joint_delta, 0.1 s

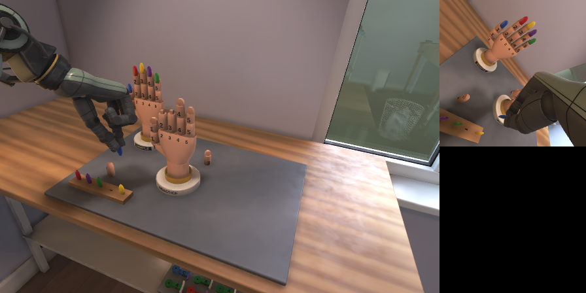R joints -11 8 115 -29 -90 6, 590 -6 909, -4 -35 -94, 98 -18 3, 0, tips 19 45 150, 23 63 150, 8 53 85, -13 49 75. Torso joints 656. Base. Camera 220 -391 1206, 80 32 -52, 40 -91 6

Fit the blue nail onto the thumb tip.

R532574487510440452500t501507498i500499499m500500500r500499501 B500500500
